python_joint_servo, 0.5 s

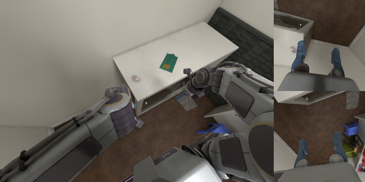R joints 170 -15 -42 137 -25 -42 -23, 246 -325 1149, 0 0 -100, 0 -100 0, 72. L joints 144 -3 68 97 56 -50 15, 308 -19 1178, 0 0 -100, 0 100 0, 72. Torso joints 578. Base. Head -27 67. Camera 211 -26 1596, 35 -18 -92, -46 -89 0
right.servo_j([2.961, -0.269, -0.727, 2.400, -0.439, -0.733, -0.404])
right.gripper.move(0.072)
left.servo_j([2.512, -0.050, 1.186, 1.696, 0.979, -0.877, 0.260])
left.gripper.move(0.072)
torso.move(0.578)
base.move(0.000, 0.000, 0.000)
head.move(-0.480, 1.163)

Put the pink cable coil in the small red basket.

right.servo_j([2.962, -0.271, -0.728, 2.404, -0.438, -0.733, -0.407])
left.servo_j([2.512, -0.047, 1.189, 1.701, 0.979, -0.876, 0.264])
base.move(0.101, -0.031, -0.188)
